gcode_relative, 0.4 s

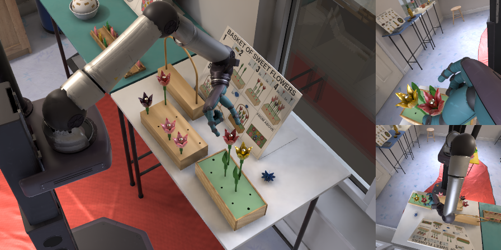R 524 -62 1050, 15 -81 -57, -98 -18 0, 44, tips 15 6 124, 15 87 125, 7 43 74, -10 40 65, -21 39 60. Base. Camera 10 -904 2284, 26 57 -78, 91 -41 0

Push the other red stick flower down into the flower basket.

G91 G1 X-8.9 Y27.4 Z6.9 A2.7 B0.4 C5.1 S44.0
